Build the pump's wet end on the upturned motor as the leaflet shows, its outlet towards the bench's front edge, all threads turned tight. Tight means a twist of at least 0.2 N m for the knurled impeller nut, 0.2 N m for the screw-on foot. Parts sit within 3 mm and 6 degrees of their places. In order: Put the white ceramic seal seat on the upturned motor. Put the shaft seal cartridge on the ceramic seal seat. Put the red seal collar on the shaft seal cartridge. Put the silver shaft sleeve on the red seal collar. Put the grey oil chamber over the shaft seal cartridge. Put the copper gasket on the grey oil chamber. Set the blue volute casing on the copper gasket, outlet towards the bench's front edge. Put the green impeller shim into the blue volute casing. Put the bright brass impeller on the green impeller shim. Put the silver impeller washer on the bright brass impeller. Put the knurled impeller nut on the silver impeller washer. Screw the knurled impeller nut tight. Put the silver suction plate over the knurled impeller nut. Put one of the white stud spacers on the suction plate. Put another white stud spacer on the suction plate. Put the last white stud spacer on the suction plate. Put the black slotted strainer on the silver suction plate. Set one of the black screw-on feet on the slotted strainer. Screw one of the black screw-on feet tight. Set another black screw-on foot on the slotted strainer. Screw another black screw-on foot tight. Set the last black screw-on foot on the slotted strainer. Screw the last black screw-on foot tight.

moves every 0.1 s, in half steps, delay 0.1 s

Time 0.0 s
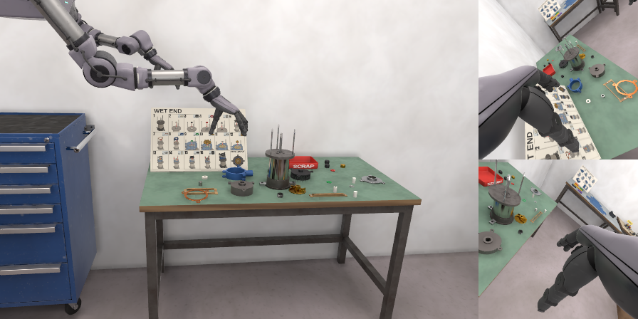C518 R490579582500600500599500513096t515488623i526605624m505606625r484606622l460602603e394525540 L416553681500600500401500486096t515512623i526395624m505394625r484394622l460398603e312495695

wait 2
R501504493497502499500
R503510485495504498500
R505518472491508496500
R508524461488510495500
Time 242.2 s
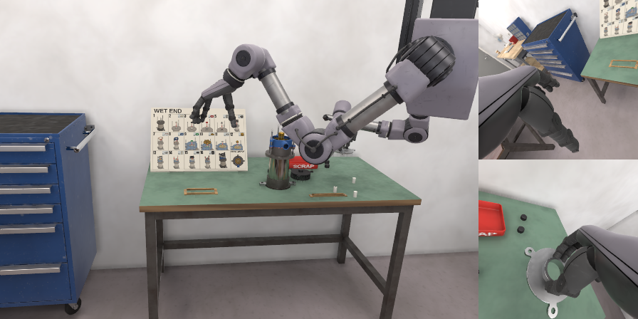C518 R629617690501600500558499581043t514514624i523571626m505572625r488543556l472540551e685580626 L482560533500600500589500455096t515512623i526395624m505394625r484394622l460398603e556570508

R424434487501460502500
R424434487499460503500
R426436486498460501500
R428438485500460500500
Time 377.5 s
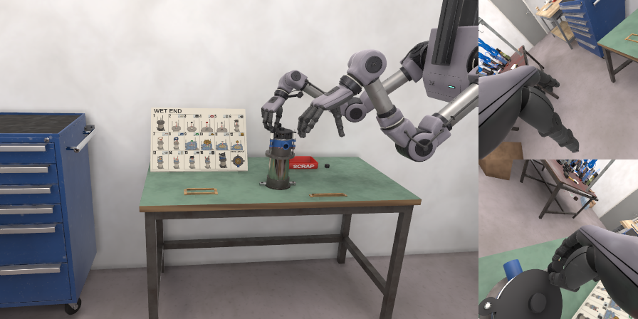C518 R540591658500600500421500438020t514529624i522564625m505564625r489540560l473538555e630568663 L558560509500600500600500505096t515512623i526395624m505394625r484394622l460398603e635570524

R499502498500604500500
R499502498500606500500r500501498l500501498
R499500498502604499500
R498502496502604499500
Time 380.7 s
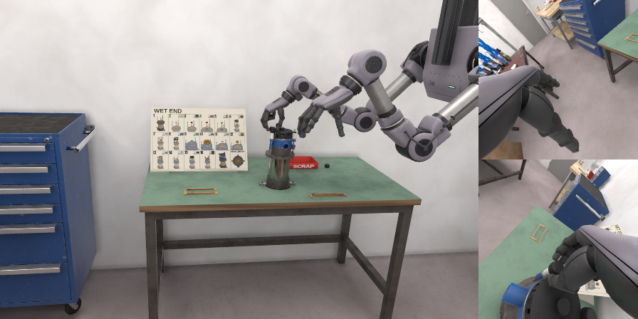C518 R540591658500600501401500485028t514526624i522569626m505569625r489540563l473538556e636576649 L558560509500600500600500505096t515512623i526395624m505394625r484394622l460398603e635570524

R502500504497382499500t501501500i500497500m500499500r500500502
R500498504497382499500t501504500i499494500m500495500r500500501
R497498504496388497500
R498498501496404497500t500504500m500495500
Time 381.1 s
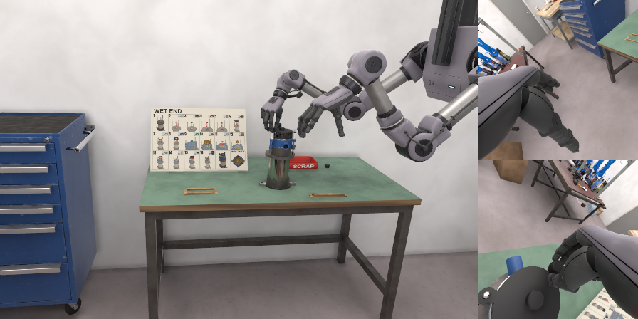C518 R540591659499600501444501417023t515528624i522565626m505566625r489540566l473537560e629567664 L558560509500600500600500505096t515512623i526395624m505394625r484394622l460398603e635570524

R500498500497430499500m500500499
R503498501499480498500t500507498i500495498m500499499r500500498l500500498
R503498501499530498500t500509498i500494498r500500497
R502500499500572500500t500505499i500497499m500499500l500500497
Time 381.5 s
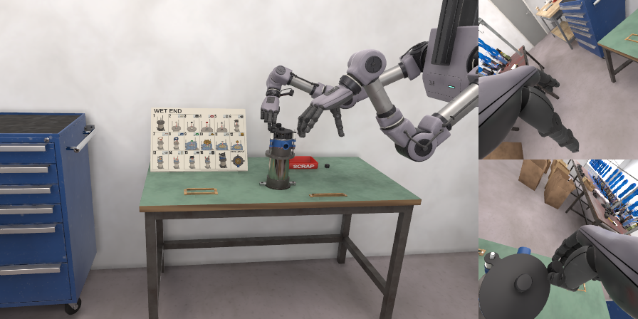C518 R540591659500600500476500403021t515529624i522564626m505565625r489540565l473537559e618554663 L558560509500600500600500505096t515512623i526395624m505394625r484394622l460398603e635570524

R502500499500594500500t501505499i500496499r500500497
R499500498500604500500t502506498m500498499r500500497l500500498
R499500498500604500500t502508498i500495499m500497499l500500498
R499500498500604500500t502509497i500494498m500496498r500500497l500500498
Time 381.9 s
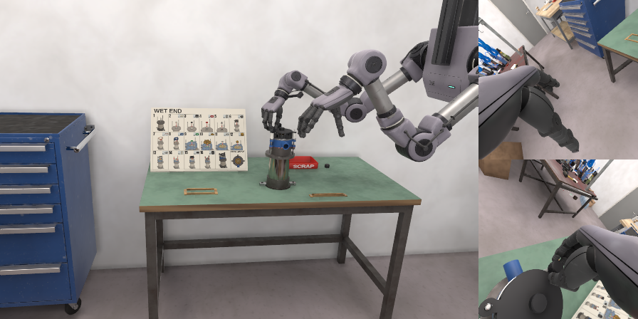C518 R540591658500600500422500438021t515529624i522564626m505565625r489540561l473537556e630568663 L558560509500600500600500505096t515512623i526395624m505394625r484394622l460398603e635570524

R499500498500606500500l500500498
R499500498500606500500t502511497i499492498m500495498r500501497l500501498
R497500499503604501500m500495499l500501498
R497500499504604498500r500501498l500501498
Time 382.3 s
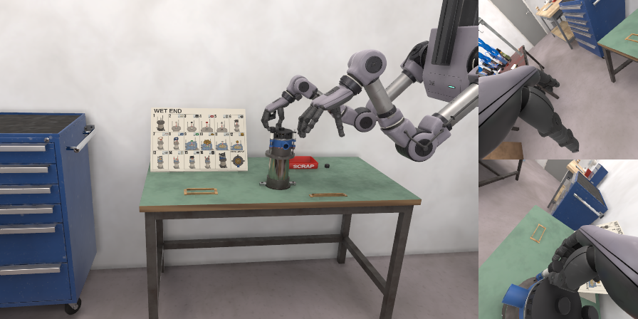C518 R540591658500600499400500508020t515530624i522564626m505564624r488541558l473538553e636576650 L558560509500600500600500505096t515512623i526395624m505394625r484394622l460398603e635570524

R499500498504604498500
R499500498502606499500
R497500499502606499500r500502499l500501499
R497500499501604497500
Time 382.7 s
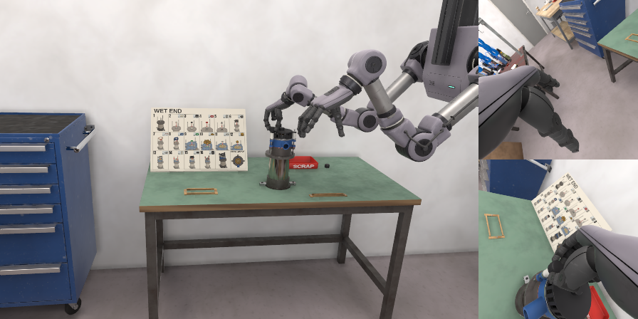C518 R539591658499600499432500573019t515529624i522564626m505564625r488541556l473539552e633574635 L558560509500600500600500505096t515512623i526395624m505394625r484394622l460398603e635570524

R497500499503604496500
R497500499503604496500
R497500499501602497500
R500500500501584497500
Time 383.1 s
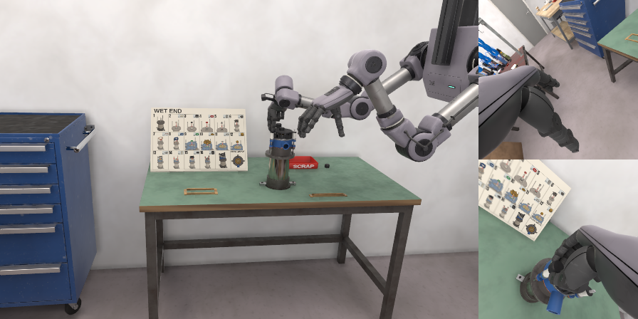C518 R539591658500600500499500600019t514529624i522563626m505564625r488543556l472540551e621561630 L558560509500600500600500505096t515512623i526395624m505394625r484394622l460398603e635570525

R500498500501566497500
R502498499499536498500
R500498500500514500500
hold
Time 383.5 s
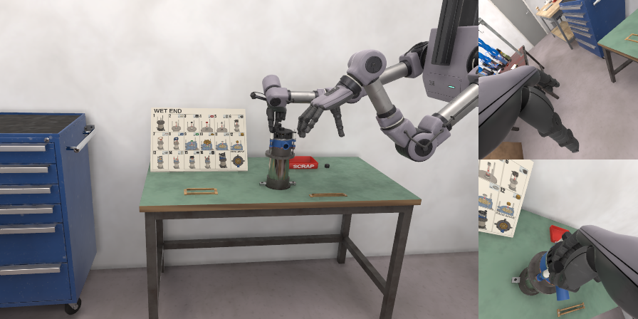C518 R539591659500600500537500593019t514529624i522563626m505564625r488543556l472540551e611544631 L558560509500600500600500505096t515512623i526395624m505394625r484394622l460398603e635570524

R499500498t504508499i500496499m500497499l500501500
R499500498499500498500
hold
Rt503509498i499494499m500496499
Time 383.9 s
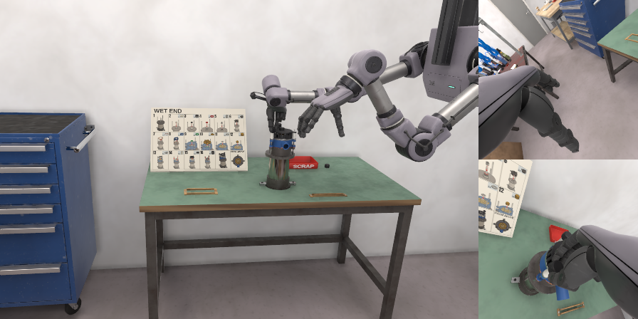C518 R539591658500600500537500593020t515529624i522564626m505564625r488543556l472540551e611543631 L558560509500600500600500505096t515512623i526395624m505394625r484394622l460398603e635570524

R500500500t501506499i500495499m500497499
R500500500500498500500t500502500i500498500m500499500
R500500500500492500500t500499500i500501500m500501500
R499500498500472500500
R499500498500446500500t500499500i500501500m500501500
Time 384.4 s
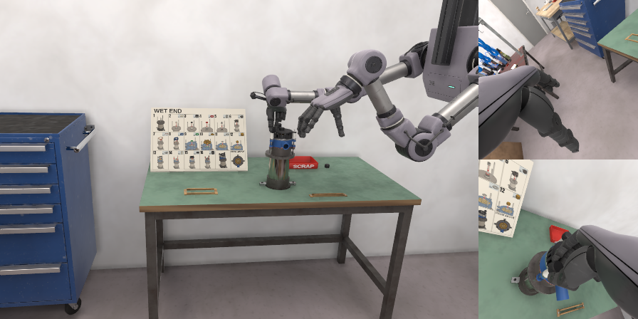C518 R539591658500600500535500594021t515529625i522564626m505565625r488543556l472540551e611544631 L558560509500600500600500505096t515512623i526395624m505394625r484394622l460398603e635570524

R501502497500418500500t500499500i500501500m500501500
R504502498500396500500t500497500i500503500m500503500
R504502500500384500500i500503499m500503499
R503500501500384500500
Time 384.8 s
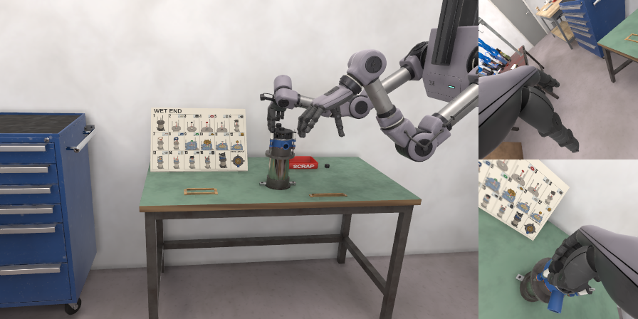C518 R539591658501600500482500598025t516527625i522566626m505567626r488543556l472540551e623562630 L558560509500600500600500505096t515512623i526395624m505394625r484394622l460398603e635570524

R501500502501386502500i500502500m500501500r500498504l500498503
R501500502501384502500i500501500m500499501r500499505l501498505
R503500501500382500500t499500500r500499505l501498506
R501498502498382501500m500499500r500499506l500499505
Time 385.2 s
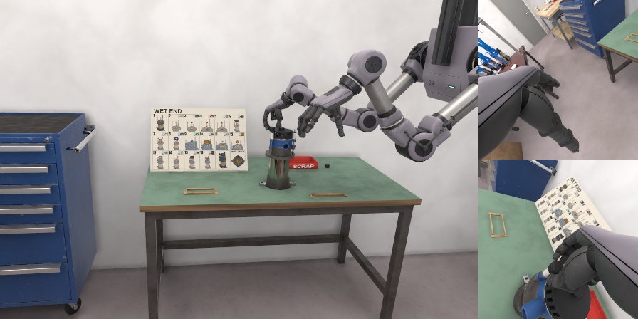C518 R539591658500600501416500554029t516525625i522569626m505570625r488542559l473539554e634575637 L558560509500600500600500505096t515512623i526395624m505394625r484394622l460398603e635570524

R499498503498384501500i500499500
R501500502497384499500r500499504l500500502
R501500502497382499500
R499500503497384499500t500503500i500497500m500498500
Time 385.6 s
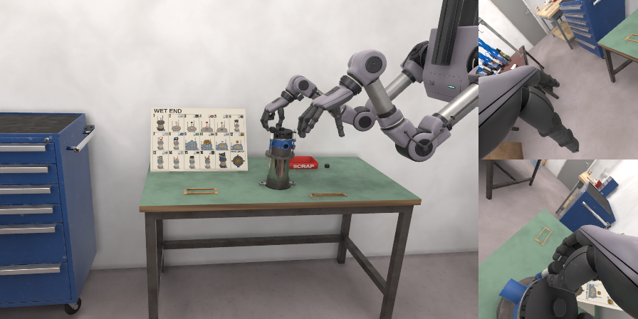C518 R540591658500600502403500474028t515525625i522568626m505568625r489541565l473538559e635575654 L558560509500600500600500505096t515512623i526395624m505394625r484394622l460398603e635570524

R500498504497384499500t500506500i500495500m500495500
R500498504496388497500t500505500
R499498503496406497500t500503499i500498499m500499499
R500498500497430499500t501506498i500496498m500499499r500500499l500500499
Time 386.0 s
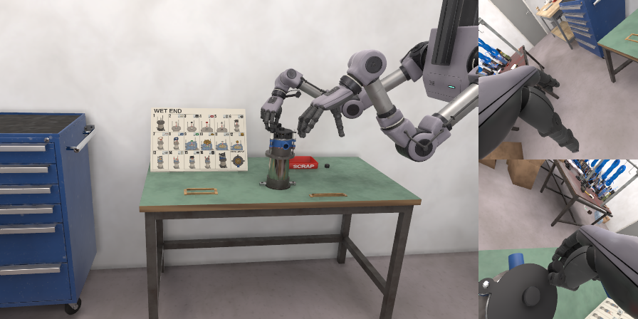C518 R540591659499600501453501412021t515529625i522566626m505565625r489540566l473538559e625562664 L558560509500600500600500505096t515512623i526395624m505394625r484394622l460398603e635570524

R500498500499480498500t501510497i499494498m500497499r500500497l500500497
R502498499499532498500t500511497m500496499
R502500499500572500500t500509498m500497499r500500497
R499500498500594500500t501507498i500496499m500498499r500500497l500500498
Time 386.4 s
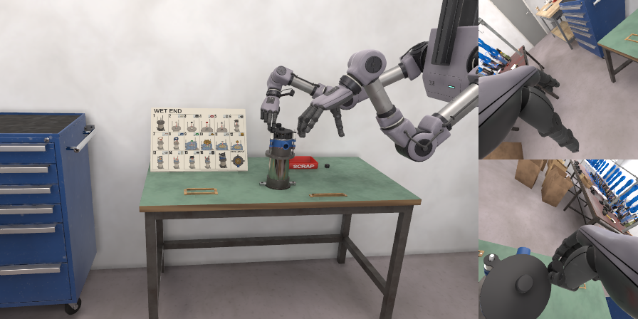C518 R540591659500600500470500405020t515530624i522565625m505564625r489541563l473538557e620557664 L558560509500600500600500505096t515512623i526395624m505394625r484394622l460398603e635570524

R499500498500602500500t502508498i500495499l500500498
R499500498500604500500t502509498m500497499r500500497l500500498
R499498498500606500500t502511497i500494498r500501497l500501498
R499500498501604502500l500501498
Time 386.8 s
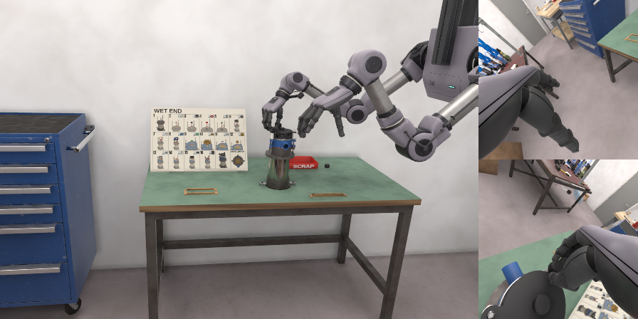C518 R540591658500600500416500446020t514530624i522565625m505565625r489541560l473538555e633571661 L558560509500600500600500505096t515512623i526395624m505394625r484394622l460398603e635570524

R497500499501604502500i499493498m500495498r500501498l500501498
R497498499502604499500r500501498l500501498
R497500499502606499500
R497500499502606499500
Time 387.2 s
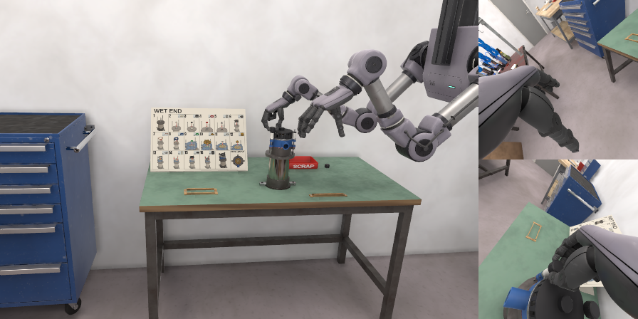C518 R540591658500600499403500525019t515530624i522564625m505564625r488542557l472539552e636576642 L558560509500600500600500505096t515512623i526395624m505394625r484394622l460398603e635570524

R497500499502606499500
R497498499503604496500
R497498499503604496500
R497500499501604497500
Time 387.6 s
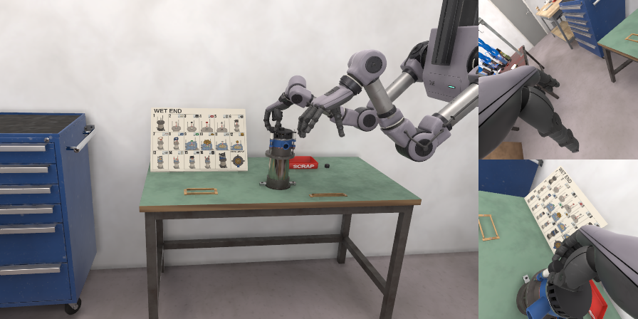C518 R539591658500600499439500579019t515530624i522564625m505564624r488542556l472540551e631571633 L558560509500600500600500505096t515512623i526395624m505394625r484394622l460398603e635570525

R498500501502606499500
R498498501501602497500
R498498501501588497500
R498498501501566497500
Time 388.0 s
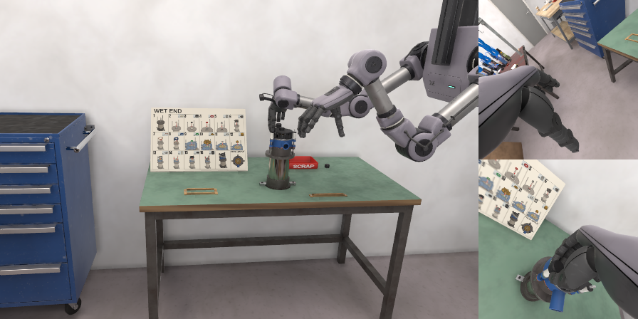C518 R539591658499600500507500600019t514530624i522564625m505564624r488542556l472540551e618556630 L558560509500600500600500505096t515512623i526395624m505394625r484394622l460398603e635570525

R500498500501538497500
R500498500499514498500
hold
hold
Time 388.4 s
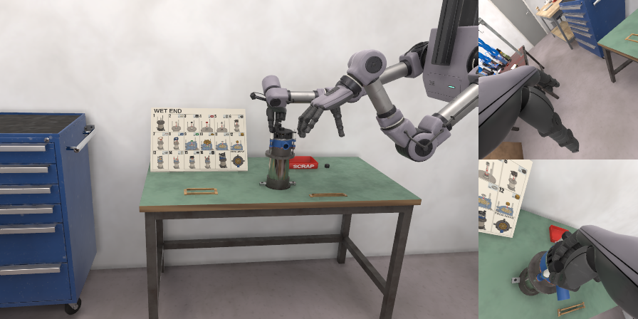C518 R539591658500600500537500593019t514530624i522564625m505564624r488542556l472540551e611544631 L558560509500600500600500505096t515512623i526395624m505394625r484394622l460398603e635570524

hold
Rt504511497m500496499r500501500l500501499
R500498500t502506499i500497500m500498500
R500498500500498500500t499500500i500499500m500499500r500499500l500499500
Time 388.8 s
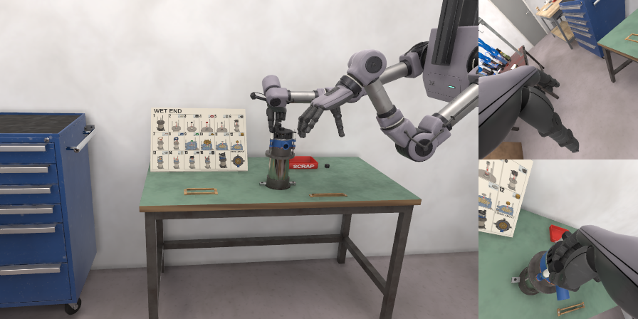C518 R539591658500600500537500593019t514530624i522564625m505564625r488542556l472540551e611543631 L558560509500600500600500505096t515512623i526395624m505394625r484394622l460398603e635570524

R500498500500484500500t499499500i500501500m500501500r500499500l500499501
R499498498500460500500
R501500497500430500500t500499500m500501500
R502502499500404500500i500501500m500501500
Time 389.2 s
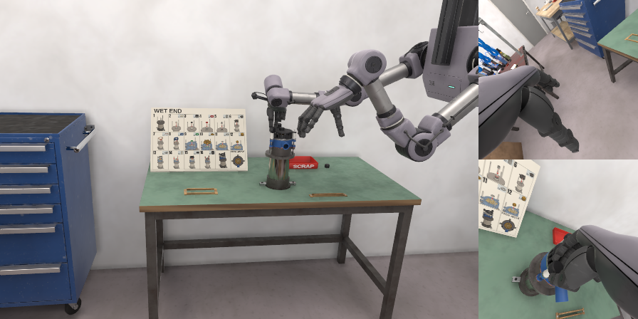C518 R539591658500600500525500597023t514528624i522565625m505566625r488542556l472539551e614549630 L558560509500600500600500505096t515512623i526395624m505394625r484394622l460398603e635570524

R503502501500388500500t500498500i500502500m500502499
R503502501500384500500
R503500501500386500500r500500502l500500501
R503500501501382502500t501499500i500501500m500500501r500499505l500499504
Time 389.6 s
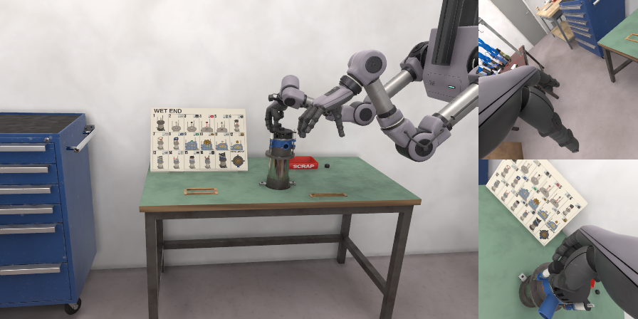C518 R539591658501600499454501589026t514527624i522567625m505568624r488542556l472539552e628568631 L558560509500600500600500505096t515512623i526395624m505394625r484394622l460398603e635570524

R503500501501382502500r500498506l500498505
R501502502500382500500t501499500r500498506l500498505
R501500502498382501500r500499505l500499504
R500500500497384499500
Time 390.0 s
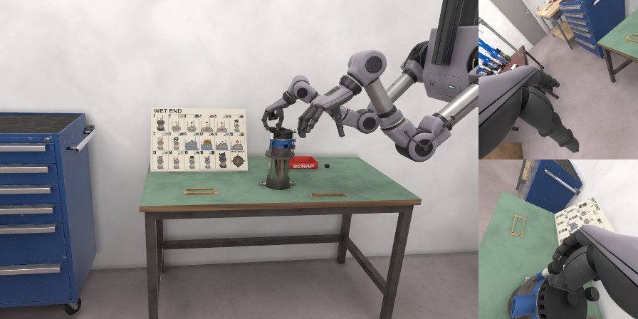C518 R540591658500600502401500516027t515526624i522568625m505568625r489540563l473537557e636576647 L558560509500600500600500505096t515512623i526395624m505394625r484394622l460398603e635570524

R501500502497382499500
R499500503497382499500r500500501l500500501
R500498504497384499500t500503500i500496500m500496500
R501500502496384497500t500505500i500495500m500495500
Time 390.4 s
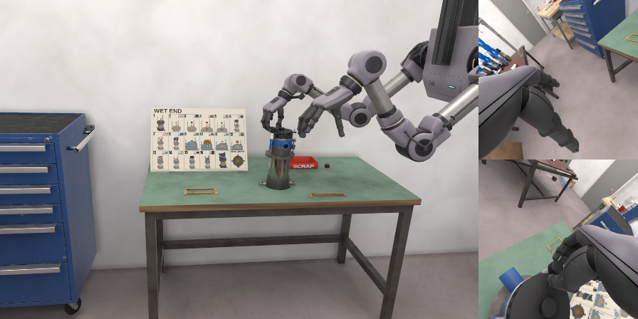C518 R540591658499600502416501445028t515525624i522568625m505568625r489540565l473537559e633572660 L558560509500600500600500505096t515512623i526395624m505394625r484394622l460398603e635570524

R499498503496392497500
R499498503496416497500t501502499i500499499m500499499
Rt501506498i500497498m500498498r500501498l500501498
R502498499500506500500t501510497i500494498m500496498r500500497l500500497
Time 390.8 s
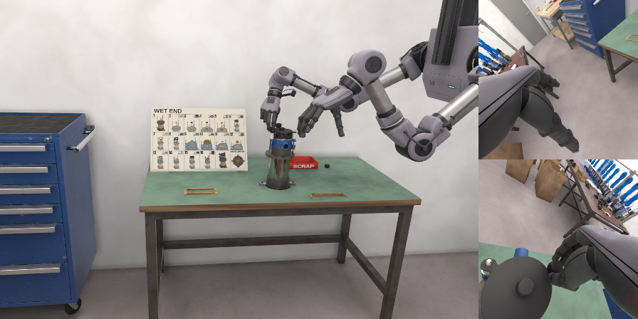C518 R540591659500600500474500403021t515529624i522566626m505564626r489540566l473537559e619555664 L558560509500600500600500505096t515512623i526395624m505394625r484394622l460398603e635570524

R502500499500552500500t500509498
R502500499500584500500t500509498r500500497l500500498
R502498499500600500500i500494499m500495499r500500497l500500498
R501500497500604500500t502509498l500500498
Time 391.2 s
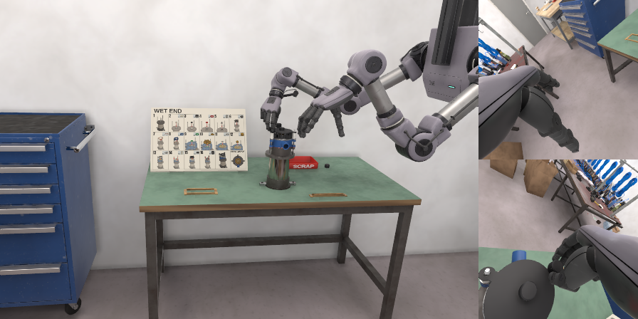C518 R540591659500600501442501419020t514530624i522565625m505564625r489540562l473538556e629566664 L558560509500600500600500505096t515512623i526395624m505394625r484394622l460398603e635570524

R499500498498604501500m500495498r500500497l500500498
R499500498501606502500
R499500498501606502500r500501497l500501498
R499500498502606499500
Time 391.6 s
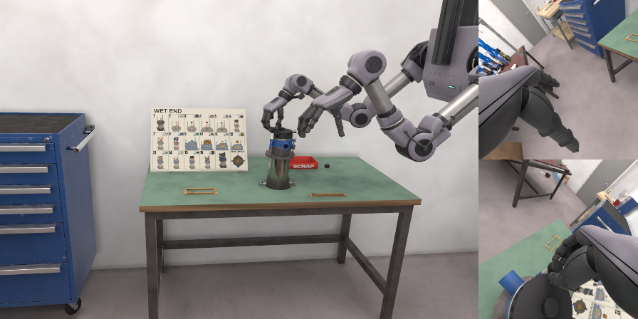C518 R540591658500600500405500470019t514530624i522564625m505564625r489540559l473538554e635575656 L558560509500600500600500505096t515512623i526395624m505394625r484394622l460398603e635570524

R497500499502606499500
R497500499502606499500r500501499l500501498
R499500498502604499500
R497500499502604499500
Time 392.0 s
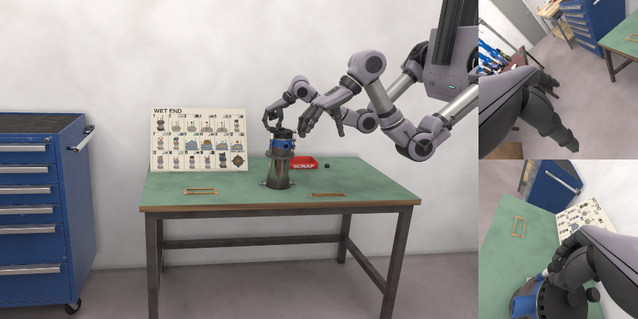C518 R540591658500600499410500543019t514530624i522564625m505564625r488541557l473539552e635576640 L558560509500600500600500505096t515512623i526395624m505394625r484394622l460398603e635570524

R497500499504604498500r500501499l500501499
R497500499504606498500
R497500499501606497500
R497500499501604497500
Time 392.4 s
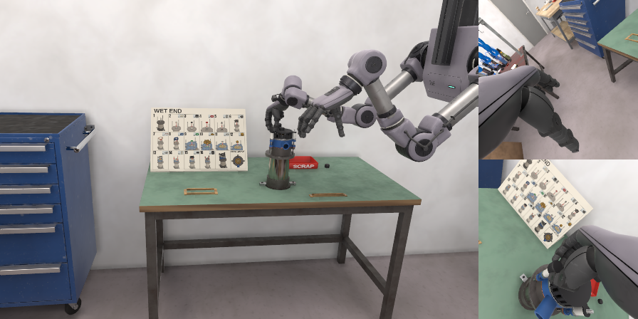C518 R539591658499600500472500596019t514529624i522564625m505564625r488543556l472540550e623563630 L558560509500600500600500505096t515512623i526395624m505394625r484394622l460398603e635570525

R497500499501594497500
R498498501502578499500
R498498501502550499500
R500498500499524498500
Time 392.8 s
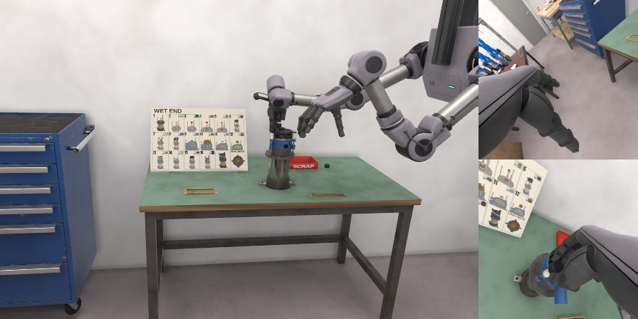C518 R539591658499600500532500595019t513530624i522564625m505564625r488543556l472540550e612545631 L558560509500600500600500505096t515512623i526395624m505394625r484394622l460398603e635570524

Rt504510498
R500500500499500498500
hold
Rt502505498i500497499m500498499
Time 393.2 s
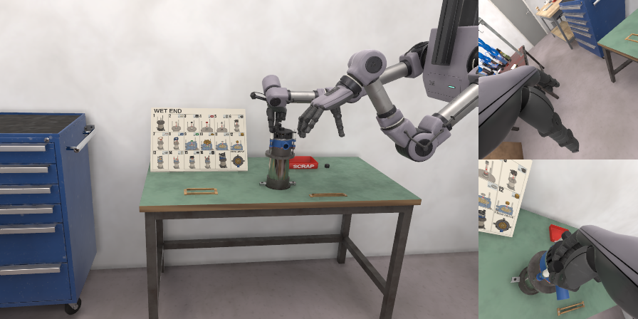C518 R539591658500600500537500593019t514530624i522564625m505564625r488543556l472540550e611544631 L558560509500600500600500505096t515512623i526395624m505394625r484394622l460398603e635570524

R498498501500496500500t499500500i500499500m500501500
R497498499500482500500t499499500i500501500
R499500498500460500500m500501500
R501502497500432500500t500499500i500501500m500501500
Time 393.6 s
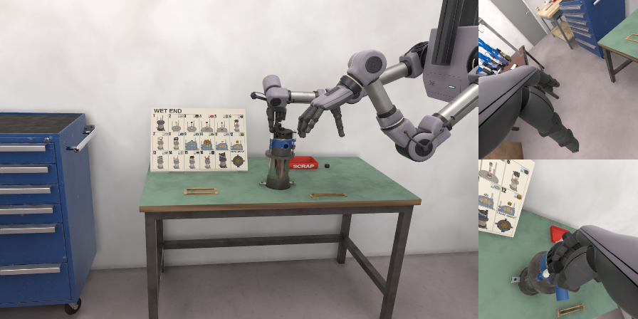C518 R539591658500600500533500595022t513528624i522565626m505565625r488543556l472540550e612546631 L558560509500600500600500505096t515512623i526395624m505394625r484394622l460398603e635570524

R502502499500406500500i500501500m500501500
R503502501500390500500t500498500i500502500m500502500
R503500501500384500500
R503500501501382502500i500502500r500500501l500500501
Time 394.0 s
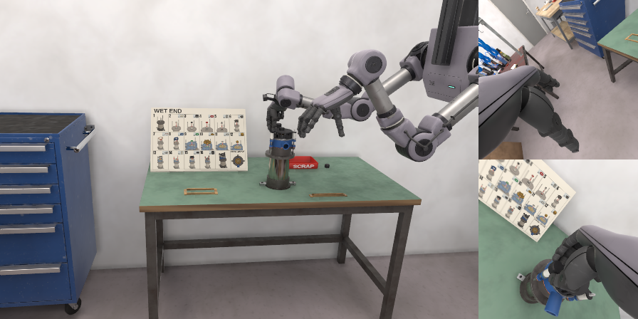C518 R539591658501600499473501596024t513527624i522566625m505567625r488543556l472540550e624564630 L558560509500600500600500505096t515512623i526395624m505394625r484394622l460398603e635570524

R503500501501384502500t501499500r500499505l500499504
R503500501500384500500r500497506
R501500502500382500500t501499500r500497507l500499504
R501500502498382501500r500499505l500499505
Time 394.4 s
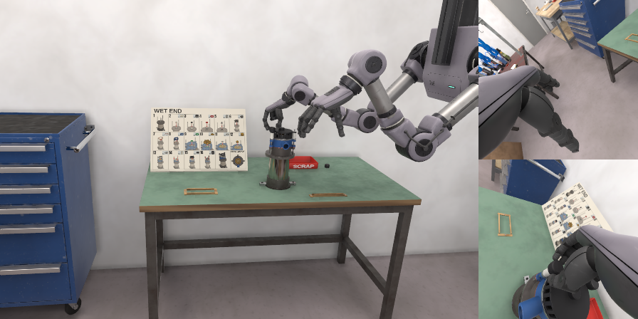C518 R540591658501600501411500546027t514526624i522568625m505568625r488541560l473539554e635575638 L558560509500600500600500505096t515512623i526395624m505394625r484394622l460398603e635570524

R501500502497382499500r500500504
R501500502497382499500l500499503
R499500503497382499500l500499502
R499500503497382499500t501503500i500496500m500497500
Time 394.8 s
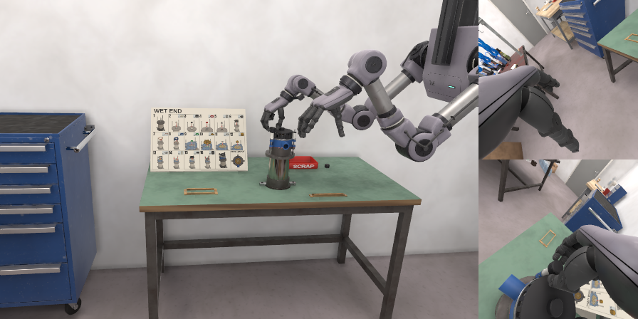C518 R540591658500600502407501464028t514525624i522568625m505568625r489540565l473538558e635574657 L558560509500600500600500505096t515512623i526395624m505394625r484394622l460398603e635570524

R499498503496384497500t501505500i500495500m500495500
R499498503496394497500
R501496502496414497500t500501500i500498500m500500499
R503498501497454499500t500505499i500496499m500499499r500500499l500500499
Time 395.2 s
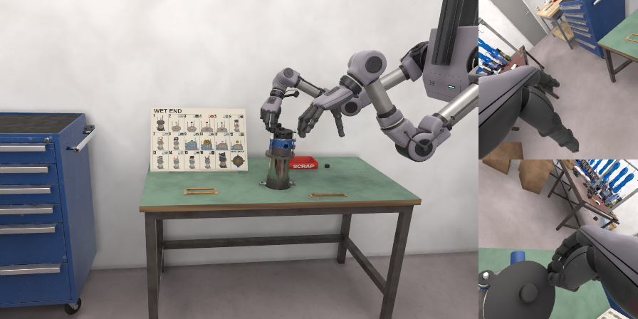C518 R539591659499600501467501405021t515529624i522566626m505564625r489540566l473537560e620556664 L558560509500600500600500505096t515512623i526395624m505394625r484394622l460398603e635570524

R502498499500506500500t500509497i500494498m500497498r500500497l500500497
R502502499500554500500t500510497
R502502499499584498500t501510497i499492498m500495499r500500497
R500500500500598500500r500500497l500500498
